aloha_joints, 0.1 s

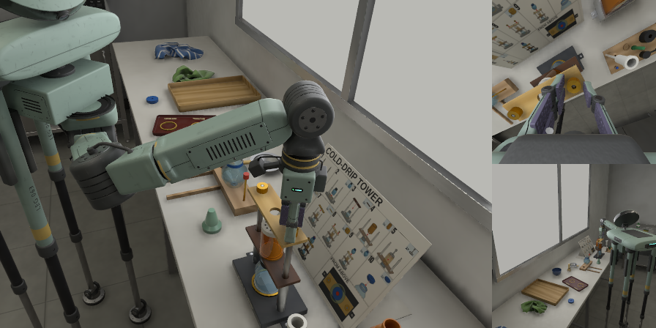R joints 47 109 -72 70 -77 112 -167, 787 -100 275, 0 0 -100, 26 -97 0, 32. Torso joints 611. Base. Camera 903 -628 785, -31 76 -57, 92 40 4
[0.826, 1.898, -1.259, 1.219, -1.348, 1.963, -2.914, 0.27, 0.611, 0.000, 0.000, 0.000]

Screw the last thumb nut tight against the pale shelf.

[0.827, 1.899, -1.258, 1.220, -1.347, 1.963, -2.912, 0.15, 0.611, 0.000, 0.000, 0.000]
